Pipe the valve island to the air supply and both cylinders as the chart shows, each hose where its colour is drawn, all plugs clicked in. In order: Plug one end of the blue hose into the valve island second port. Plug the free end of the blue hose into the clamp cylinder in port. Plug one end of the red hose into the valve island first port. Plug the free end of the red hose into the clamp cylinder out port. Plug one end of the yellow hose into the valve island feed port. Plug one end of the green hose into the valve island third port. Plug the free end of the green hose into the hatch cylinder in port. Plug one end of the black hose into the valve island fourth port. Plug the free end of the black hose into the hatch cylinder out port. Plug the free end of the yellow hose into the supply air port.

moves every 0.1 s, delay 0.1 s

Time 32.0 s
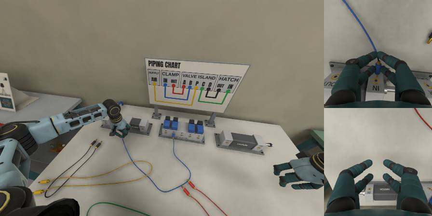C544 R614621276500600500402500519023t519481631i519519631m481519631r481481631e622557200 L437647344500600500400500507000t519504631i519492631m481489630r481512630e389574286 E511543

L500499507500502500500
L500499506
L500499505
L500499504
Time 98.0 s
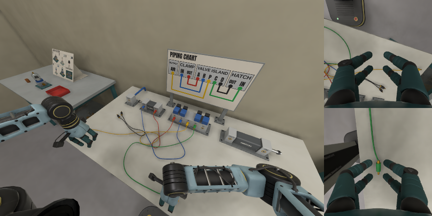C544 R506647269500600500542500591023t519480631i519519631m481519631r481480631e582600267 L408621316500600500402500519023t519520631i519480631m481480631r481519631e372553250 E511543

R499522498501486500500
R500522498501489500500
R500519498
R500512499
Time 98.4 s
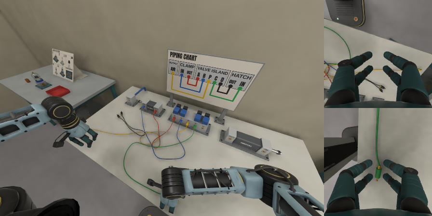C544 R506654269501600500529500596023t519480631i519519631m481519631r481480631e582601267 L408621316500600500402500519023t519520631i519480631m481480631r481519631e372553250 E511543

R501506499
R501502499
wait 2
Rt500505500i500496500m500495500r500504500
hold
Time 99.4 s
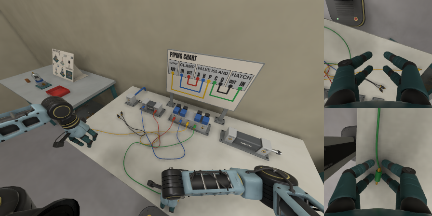C544 R506657269500600500528500596013t519486631i519515631m481515631r481484631e582602266 L408621316500600500402500519023t519520631i519480631m481480631r481519631e372553250 E511543

Rt500505500i500496500m500499500r500499500
Rt500505500i500496500r500499500
Rt500505500i500496500
Rt500505500i500496500
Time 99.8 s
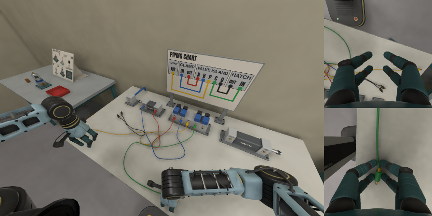C544 R506657269501600500528499596002t519492631i519510631m481514631r481485631e582602266 L408621316500600500402500519023t519520631i519480631m481480631r481519631e372553250 E511543

Rt500506500i500495500
Rt500506500i500494500
R501502500500500500500t500503498i500496498m500497499r500502499
Rt500513493i500481490m500481492r500518493
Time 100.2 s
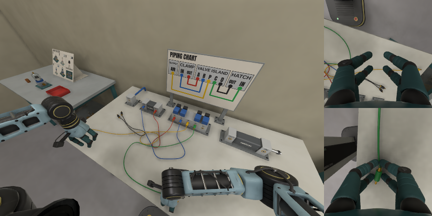C544 R506656269500600500528500596000t519495633i519510633m481514632r481484631e582602266 L408621316500600500402500519023t519520631i519480631m481480631r481519631e372553250 E511543

Rt500523486i500467479m500468482r500532483
Rt500529480i500460470m500461473r500539474
R501495499t500529481
R501483499500499499500r500537475
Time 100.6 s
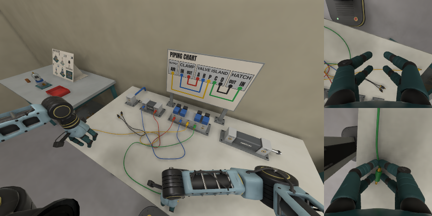C544 R506657269500600500528500596000t519495632i519508631m481512631r481487630e582602266 L408621316500600500402500519023t519520631i519480631m481480631r481519631e373553250 E511543

R508469500500494500500
R520459503501488500500i500463472e517478509
R537463508501482500500
R554475513500477499500
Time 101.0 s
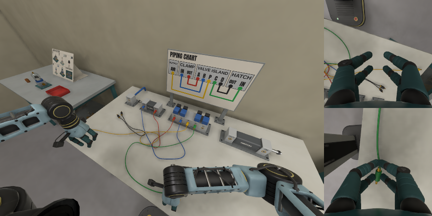C544 R508648269500600500522500598000t519497631i519507631m481511631r481488630e585598268 L408621316500600500402500519023t519520631i519480631m481480631r481519631e373553250 E511543

R566487516500475499500
R573494518500474499500
R575497519500474499500t499526482
R575497519500474499500
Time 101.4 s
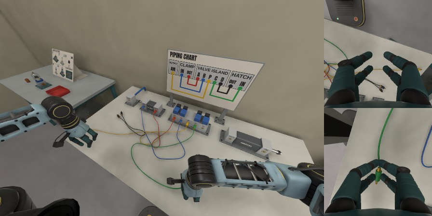C544 R528642274500600501494499600000t519497631i519507631m481511631r481488630e603587261 L408621316500600500402500519023t519520631i519480631m481480631r481519631e372553249 E511543

R575498519500474499500
R575499518500474499500
R576500517500474499500
R577501515500474499500
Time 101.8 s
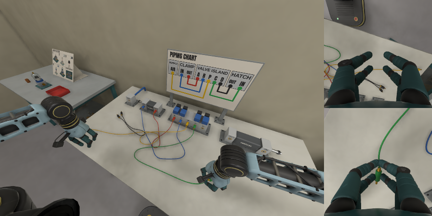C544 R553641281500600500464500593000t519497631i519507631m481511631r481488630e619574243 L408621316500600500402500519023t519520631i519480631m481480631r481519631e372553250 E511543

R578502513500474499500
R578503511501474499500
R578504510501474499500
R579504509501474499500
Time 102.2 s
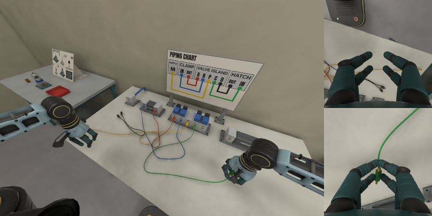C544 R579642286499600500438500578000t519497631i519507631m481511631r481488630e624566227 L408621316500600500402500519023t519520631i519480631m481480631r481519631e372553250 E511543

R579505509500474499500
R579505510500474499500
R576505514500475499500
R569506519500478499500
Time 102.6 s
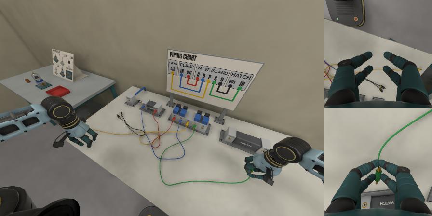C544 R606644290499600500417499556000t519497631i519507631m481511631r481488630e625563220 L408621316500600500402500519023t519520631i519480631m481480631r481519631e372553250 E511543

R555507524500483499500
R538508528e497509527
R522506525501495498500e497507525
R510504517e498502519
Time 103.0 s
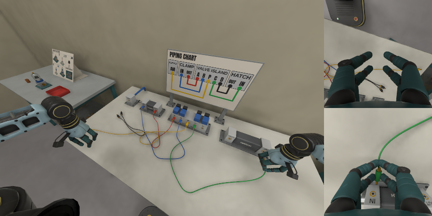C544 R627646297498600499407499537000t519497631i519507631m481511631r481488630e624565225 L408621316500600500402500519023t519520631i519480631m481480631r481519631e372553250 E511543

R504502508e499500511
Re499502503
R499499500
hold
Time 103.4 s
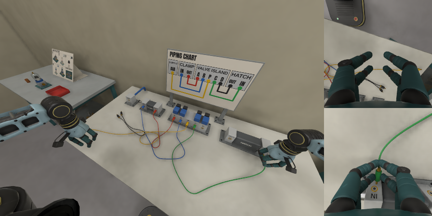C544 R630647301500600500406500535000t519497631i519507631m481511631r481488630e624565230 L408621316500600500402500519023t519520631i519480631m481480631r481519631e372553249 E511543

hold
hold
hold
hold
hold
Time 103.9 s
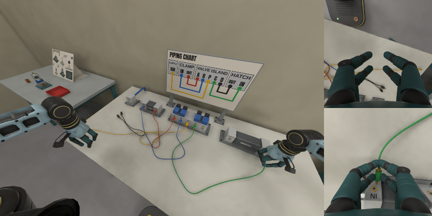C544 R630647302500600500406500535000t519497631i519507631m481511631r481488630e624566229 L408622316500600500402500519023t519520631i519480631m481480631r481519631e372553250 E511543

R499499500
hold
hold
R499499499
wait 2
R502499500499499501500
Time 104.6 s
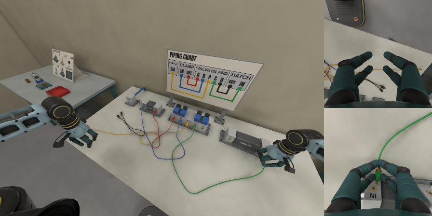C544 R630647302500600500406500535000t519497631i519507631m481511631r481488630e624566230 L408622316500600500402500519023t519520631i519480631m481480631r481519631e372553250 E511543

R505499502
R506499504499498501500
R507499504
R506499504499499500500
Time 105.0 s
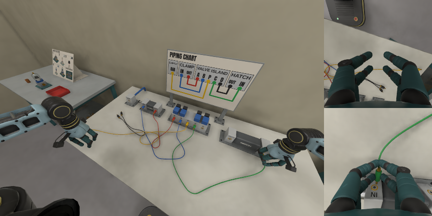C544 R631647303499600499406499534000t519497631i519507631m481511631r481488630e623567231 L408622316500600500402500519023t519520631i519480631m481480631r481519631e372553250 E511543

R505499504499499500500
R504499504
R503499504
R502500504
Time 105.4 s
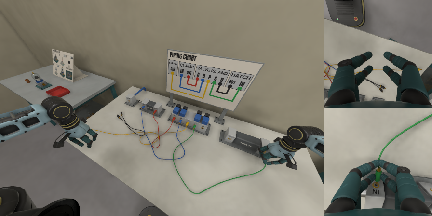C544 R633647304499600498406500533000t519497631i519507631m481511631r481488630e623567233 L408622316500600500402500519023t519520631i519480631m481480631r481519631e372553250 E511543

R502500504
R503500504
R503499505
R504499507
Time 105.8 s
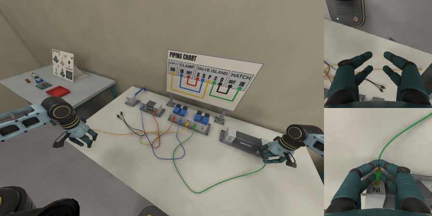C544 R634647306499600498406500533000t519497631i519507631m481511631r481488630e622568235 L408622316500600500402500519023t519520631i519480631m481480631r481519631e372553250 E511543

R505499509
R505500510
R505500510
hold
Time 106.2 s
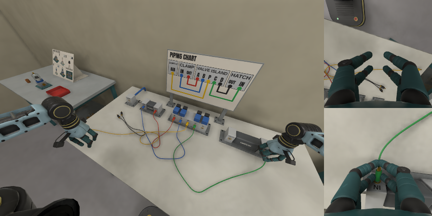C544 R635647309499600497406500533000t519497631i519507631m481511631r481488630e622569239 L408622316500600500402500519023t519520631i519480631m481480631r481519631e372553250 E511543

hold
R501499502
R500499499
R499499498
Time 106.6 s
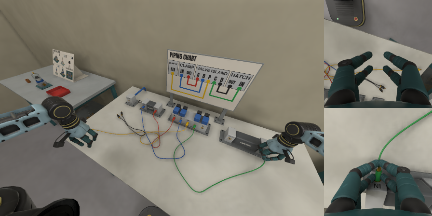C544 R636647309499600498406500533000t519497631i519507631m481511631r481488630e621569240 L408622316500600500402500519023t519520631i519480631m481480631r481519631e372553251 E511543

R499499497
hold
hold
hold
